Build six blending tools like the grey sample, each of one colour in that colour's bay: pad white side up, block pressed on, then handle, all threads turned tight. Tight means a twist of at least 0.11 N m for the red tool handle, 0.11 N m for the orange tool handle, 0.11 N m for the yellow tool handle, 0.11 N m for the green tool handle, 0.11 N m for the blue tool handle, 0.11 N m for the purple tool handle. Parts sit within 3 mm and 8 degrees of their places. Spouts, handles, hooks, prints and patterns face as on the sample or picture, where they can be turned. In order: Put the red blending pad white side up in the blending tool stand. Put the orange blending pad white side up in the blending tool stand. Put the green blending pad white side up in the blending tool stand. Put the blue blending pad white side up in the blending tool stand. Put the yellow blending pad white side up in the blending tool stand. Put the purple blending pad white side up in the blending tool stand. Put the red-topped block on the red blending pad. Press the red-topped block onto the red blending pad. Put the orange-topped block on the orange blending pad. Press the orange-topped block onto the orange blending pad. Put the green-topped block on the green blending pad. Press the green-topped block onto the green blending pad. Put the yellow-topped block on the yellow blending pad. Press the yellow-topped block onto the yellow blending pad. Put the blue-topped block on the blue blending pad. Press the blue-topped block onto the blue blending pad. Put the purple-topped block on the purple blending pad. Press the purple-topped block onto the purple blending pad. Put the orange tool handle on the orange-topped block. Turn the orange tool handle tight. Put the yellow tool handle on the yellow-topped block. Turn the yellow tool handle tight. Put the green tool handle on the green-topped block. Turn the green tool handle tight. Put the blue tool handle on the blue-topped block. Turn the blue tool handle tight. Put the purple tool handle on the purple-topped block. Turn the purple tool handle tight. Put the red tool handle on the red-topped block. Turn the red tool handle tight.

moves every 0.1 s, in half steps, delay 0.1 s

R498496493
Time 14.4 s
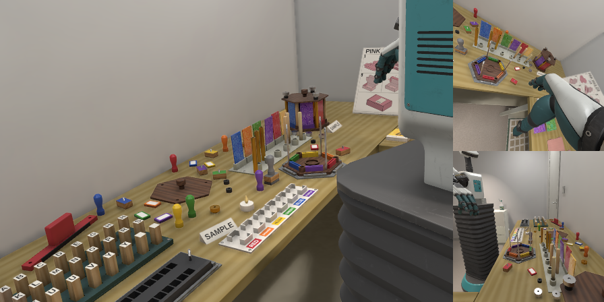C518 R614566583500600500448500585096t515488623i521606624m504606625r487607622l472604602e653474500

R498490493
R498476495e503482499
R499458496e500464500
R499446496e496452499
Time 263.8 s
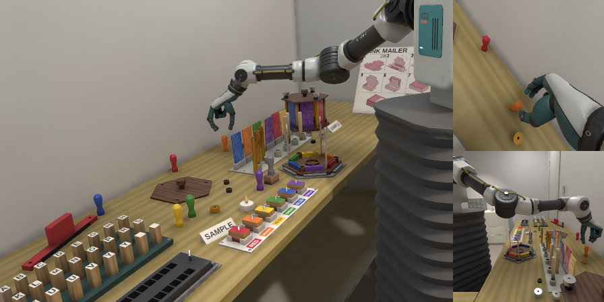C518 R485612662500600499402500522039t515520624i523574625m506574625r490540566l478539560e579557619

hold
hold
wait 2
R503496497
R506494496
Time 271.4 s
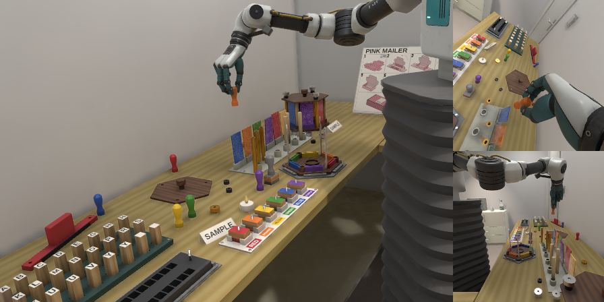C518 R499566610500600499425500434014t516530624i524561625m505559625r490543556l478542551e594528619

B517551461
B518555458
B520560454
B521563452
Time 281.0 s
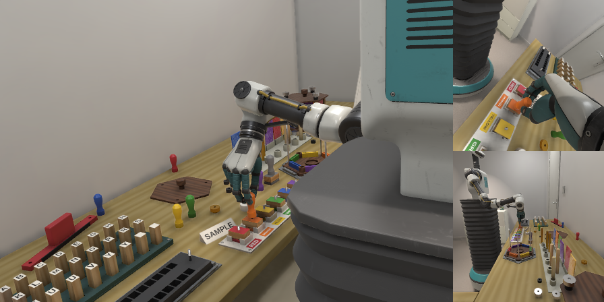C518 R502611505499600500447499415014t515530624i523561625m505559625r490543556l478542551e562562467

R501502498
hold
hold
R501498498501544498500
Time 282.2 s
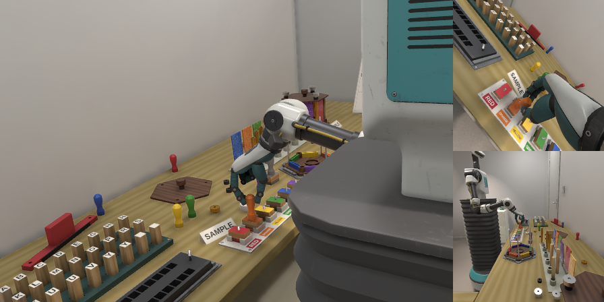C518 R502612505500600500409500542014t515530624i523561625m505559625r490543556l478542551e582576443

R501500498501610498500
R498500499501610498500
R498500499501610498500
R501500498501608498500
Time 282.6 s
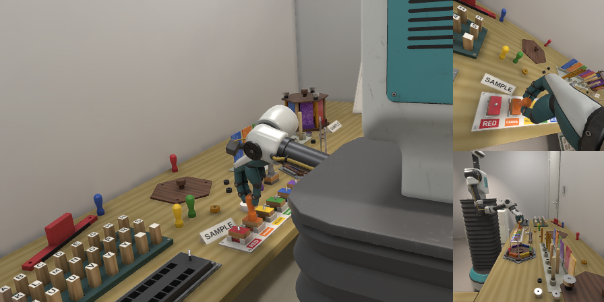C518 R502612505499600499457500590014t515530624i523561625m505559625r490543556l478542551e571579430

R501500498501608498500
R499500497501608498500
R499500497501608498500
R499500497499610497500
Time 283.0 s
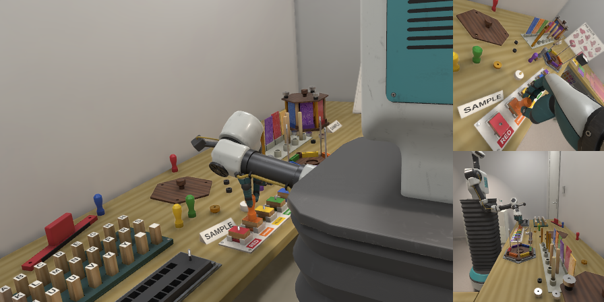C518 R502612505499600500541501591014t515530624i523561625m505559625r490543556l478542551e551575428

R499500497499610497500
R498500499499608497500
R501498498501602498500
R501498498501566498500
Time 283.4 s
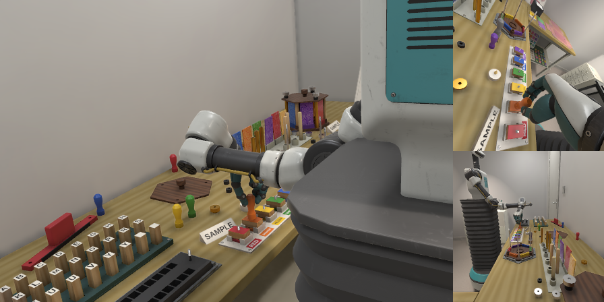C518 R502612505499600500593500537014t514530624i523561625m505559625r490543556l478542551e536565440

hold
R501498496498506499500
hold
hold
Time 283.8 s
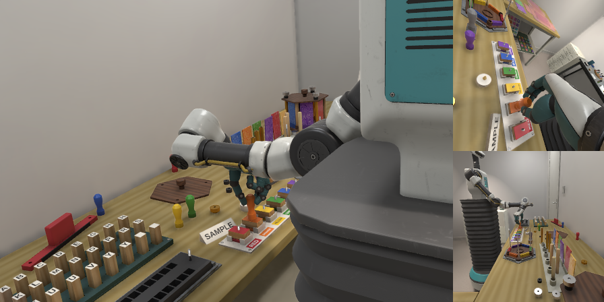C518 R502612505500600500597500526014t514530624i523561625m505559625r490543556l478542551e534563442

R501498498500502500500t502519494i499491497m501491496
R501496498500496500500t501507499i500497499m500497499
R499496497500456500500t500499500i500501500m500501500
R499498497500412500500t500497500i500503500m499503500
R501498496500390500500t500496499i499505500m499505500
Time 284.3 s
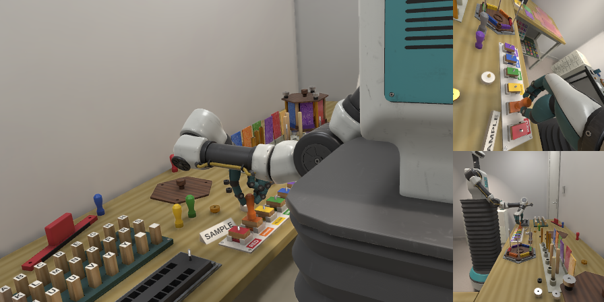C518 R502612505500600499585500553018t515528624i523563625m505560625r490543556l478542551e539568437

R501498496502386501500t500493500i500509500m500512500r500498504l500498504
R501498498502384501500t500496500i500506500m501509500r500499504l500499503
R501496498502384501500i501503500r500498507l501498506
R501496498502384501500m501501500l501500503
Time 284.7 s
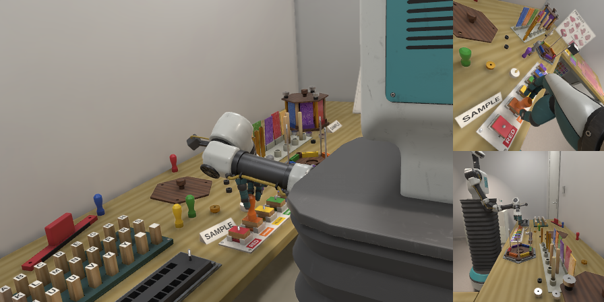C518 R502612505501600499519501598032t515523624i523570625m506571625r490541560l478540554e555576426

R501496498502384501500r499500503l500500503
R501496498501388503500t500501500r500500502l500500502
R498496499499390502500r500500502
R498496499499392502500
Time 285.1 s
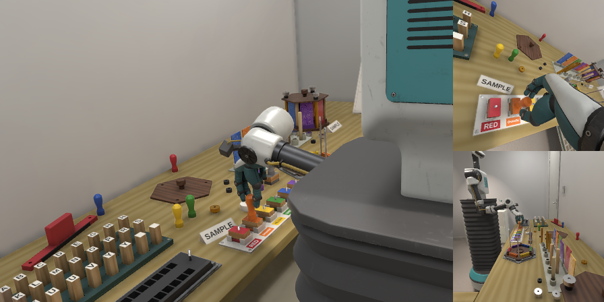C518 R502612505501600500441501581032t515523624i524570625m506571625r490541564l478540558e573579432

R499496497499396502500r500500502l500500501
R499496497499394502500
R499496497499392502500
R498496499497390501500
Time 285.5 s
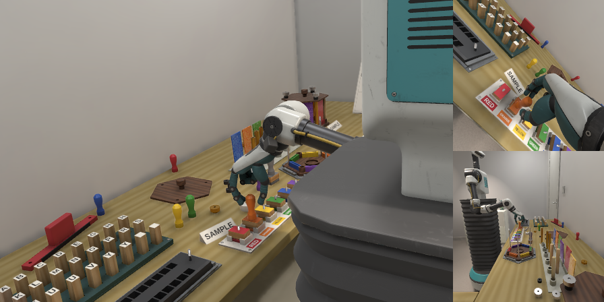C518 R502612505500600501401500517032t515523624i524570625m506571625r490541566l478540559e584574449

R498496499498388499500l501499501
R498494499498386499500
R499494497497384501500
R499494497497382501500
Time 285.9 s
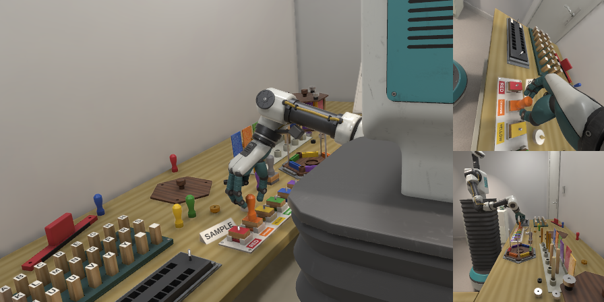C518 R502612505500600501420501440032t515523624i524570625m506571625r490541566l479539560e573567464

R499494497498386499500
R499492496498414499500
R499492496498458499500
hold
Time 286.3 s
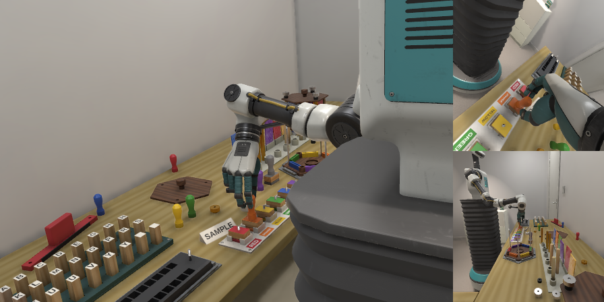C518 R502612505499600500467500405032t515523624i524570625m506571625r490541566l479539560e555560467

hold
Rm500499500
Rt500504500i500497500m500495500
R499496497500502500500
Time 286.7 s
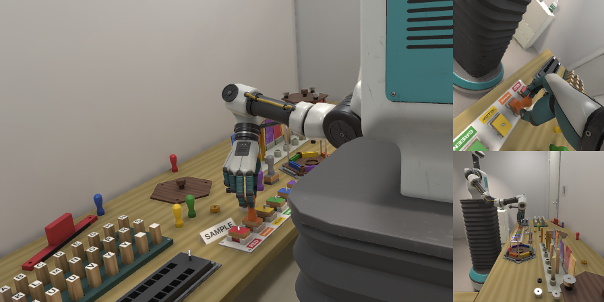C518 R502612505500600500468500405030t515524624i524569625m506569625r490541566l479539560e554559467

R499496496500504500500t500504500i500496500m500495500
R501496496500506500500t500504500i500497500m500495500
R501496498500524500500i500496500m500495500
R501498498500554500500t500503500m500495500
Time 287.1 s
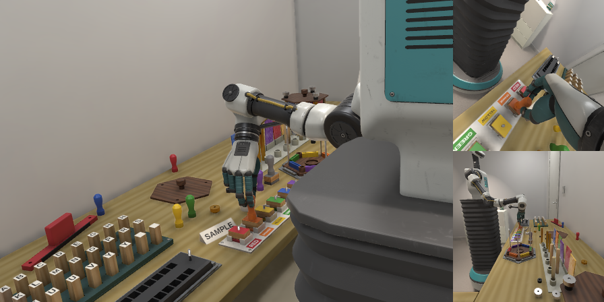C518 R502612505500600500460500408020t515529624i524565625m506563625r490541566l479539560e557561467

R503498497500574500500t500499500i500496500m500498500
R503500497500578500500t501502499i499500500
R501502496500580500500t502513497i499496499m500495498r500500498l500501498
R499504496500582500500t503522493i499493498m499490496r500500497l501500497
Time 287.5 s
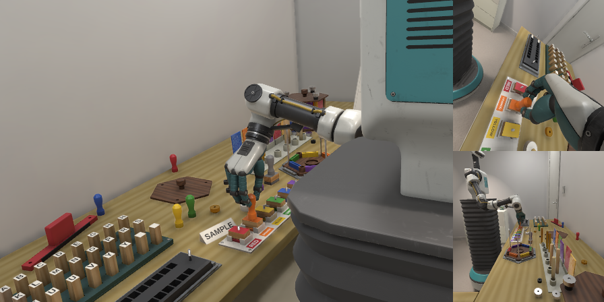C518 R502612505500600500418500442017t515530624i523563625m506562626r490541566l479539559e573567464

R501502498502582501500t503525491i499489496m499488494l501500497
R501504498502580501500t503523491r500500497l501500497
R499504496500582500500i498489496m500487494r500500497
R499504497500582500500t503523492m500488495l500500498
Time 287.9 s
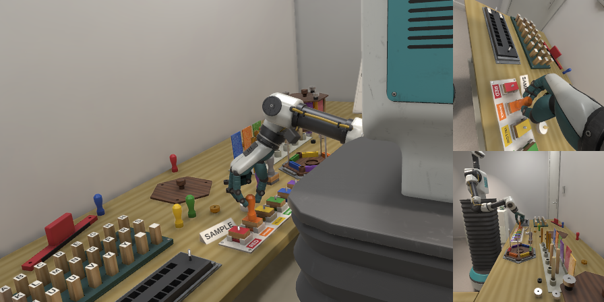C518 R502612505500600500400500497015t515532623i524562625m506561625r490540562l479539556e584572454

R499506497500580500500r500500497l500500498
R499506497501582498500
R499506497501582498500r500500497l500501498
R499506497501582498500
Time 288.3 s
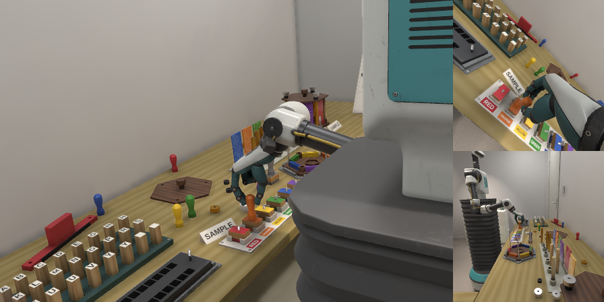C518 R502612505500600500415500553015t515531624i523562625m506561625r491540559l479540553e580577440

R499506497501580498500
R499506497501580498500r499501498l500501499
R499508497501582498500
R499508497501582498500
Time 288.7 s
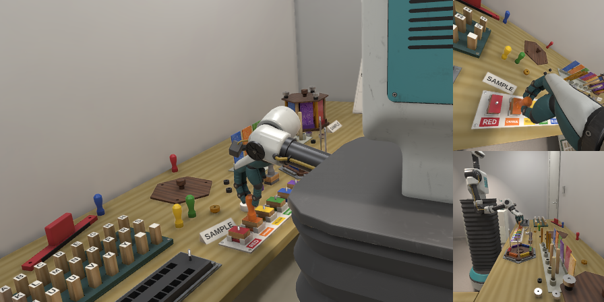C518 R502612505499600500458500591015t515531624i523562625m506560625r490541557l479541552e569579428

R499506497499582497500r500501499l500501499
R498508499499582497500
R498508499499582497500
R499506497499582497500
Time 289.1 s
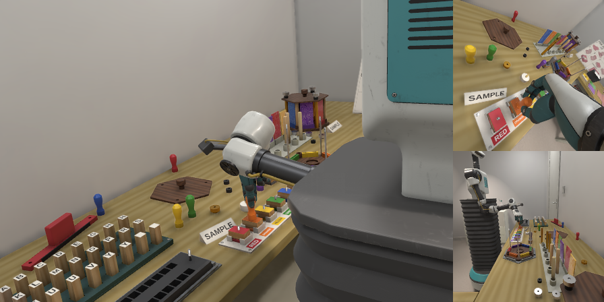C518 R502612505499600500515500599015t515531624i523562624m506560625r490542556l478542551e556577426

R499506497499582497500
R499506497499582497500
R499506497499582497500
R498506499499582497500
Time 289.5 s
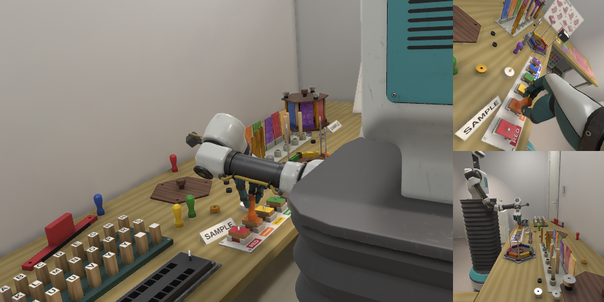C518 R502613505499600500568501574015t514531624i523562624m506560625r490542556l478542551e544571432

R498504499499580497500
R499504497499580497500
R501504498499560497500
R501504498499530497500
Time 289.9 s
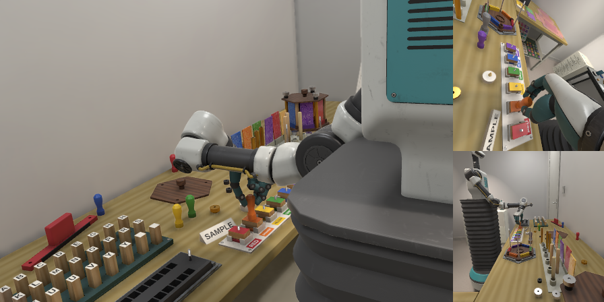C518 R502613505500600500595500530015t514531624i523562624m506561625r490542556l478542551e535564441

hold
hold
Rt503523492m500489495r500501500
R501500498498502499500t501511497i499495499m500494498
R501496498498496499500t500499500i500501500m499500500r500499500
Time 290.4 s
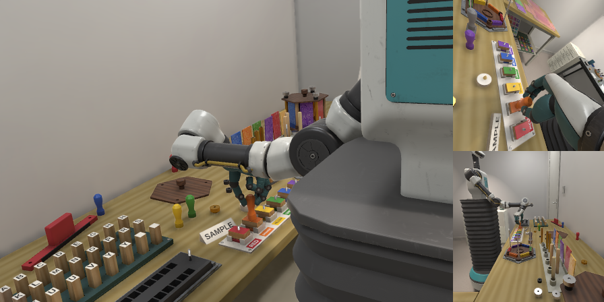C518 R502612505500600500597500526015t514531624i523562624m506561625r490542556l478542551e534563443

R501496498500456500500t500498500i500502500m500502500r500499500
R499498496500412500500t500496500i500504500m500504500
R500498494500388500500t500494500i500507500m501509500r500499502l500499502
R502496494500386500500t501494500i500508500m501510500r500499504l500499503
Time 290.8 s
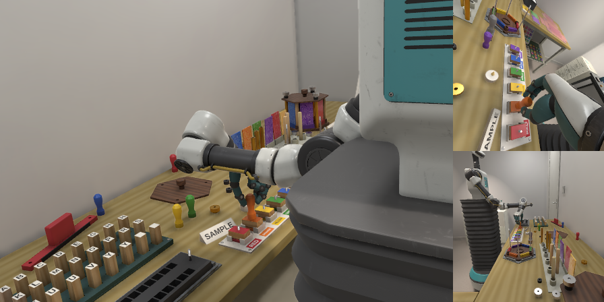C518 R502612505500600499579501561022t514528624i523565625m506564625r490541556l478542551e543570433

R501496496502384501500t501497500i500504500m500505500r500499507l501498506
R501496498502386501500m500501500l500499504
R501496498502384501500r500500504l500500503
R501496498502386501500r500500502l500500502
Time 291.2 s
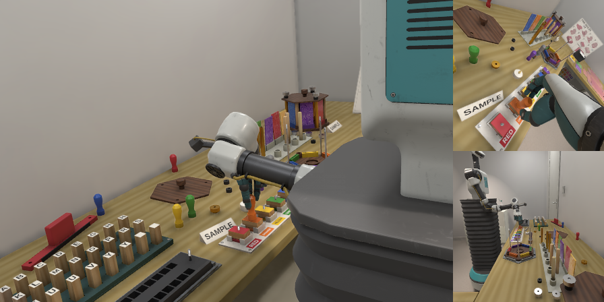C518 R502612505500600499508501600032t515523624i523571625m506571625r490540563l478540556e560578426

R501496498502388501500r500500502
R499496497500390500500r500500502
R499496497500392500500l500500501
R498496499499392502500
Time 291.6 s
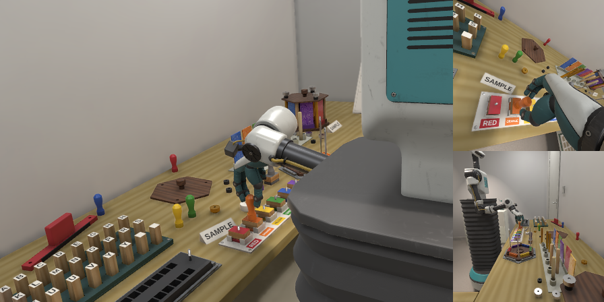C518 R502612505501600500434500575032t515523624i523571625m506570625r490540566l478540558e576579435

R498496499497392501500
R499496497497392501500l501499501
R499496497497392501500
R499496497498388499500
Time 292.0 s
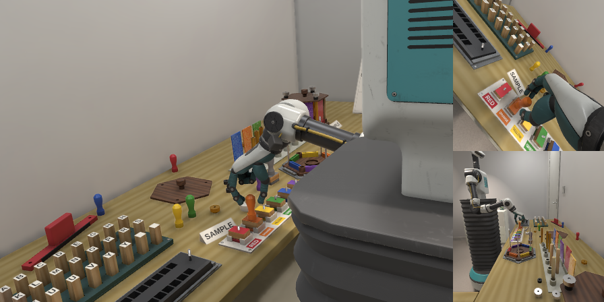C518 R502612505501600501401501517032t515523624i523571625m506570625r490540566l478540559e584574449

R498496499498386499500
R498496499497386501500
R498494499497384501500
R499494497498384499500
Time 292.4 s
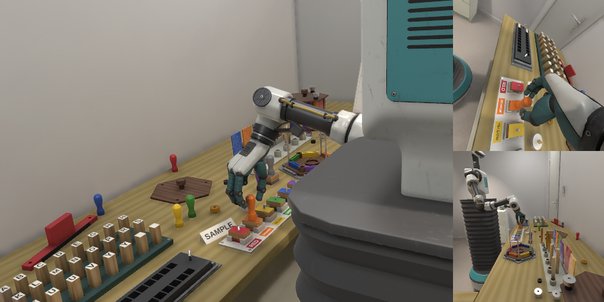C518 R502612505500600501427501432032t515523624i523571625m506570625r490540566l479539560e567565466

R499492496498412499500
R500492494496456499500
hold
R503494497501500498500
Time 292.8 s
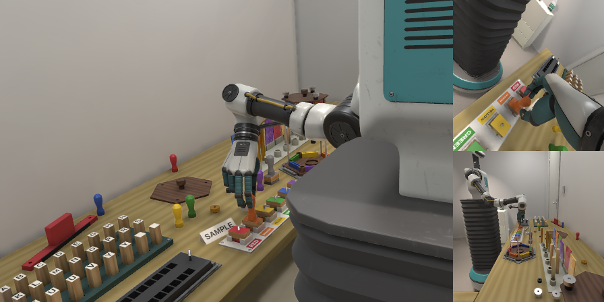C518 R501612505499600500469499405032t515523624i523571625m506570625r490540566l479539560e554559468

hold
hold
hold
hold
